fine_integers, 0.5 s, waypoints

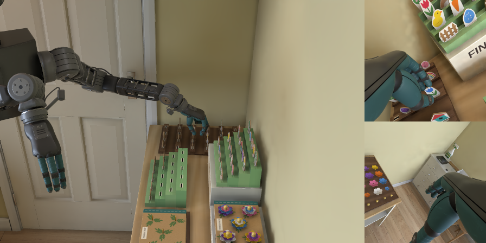R 611 69 463, 0 0 -100, 100 0 0, 96, tips 15 -12 123, 21 106 124, 4 106 125, -13 107 122. L 170 763 120, 3 12 -99, -49 -87 -12, 16, tips 15 -32 124, 24 -62 125, 7 -63 126, -10 -40 66. Base. Camera 1518 -62 1151, -74 41 -53, 48 88 1
61117,6887,46342,-22212,-22212,-7,9600,1494,-1202,12307,2111,10564,12424,395,10632,12533,-1255,10667,12163,16990,76272,12004,-29205,7631,2,1559,1512,-3165,12438,2351,-6197,12541,674,-6251,12577,-997,-3994,6583,0,0,0

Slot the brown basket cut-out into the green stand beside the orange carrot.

61109,6885,46301,-22213,-22212,1,9600,1492,-1200,12307,2112,10562,12425,393,10631,12533,-1256,10666,12164,11667,93005,8932,-29091,8147,-531,1604,1516,-3143,12442,2327,-6249,12546,672,-6257,12575,-995,-3993,6593,6,18,4
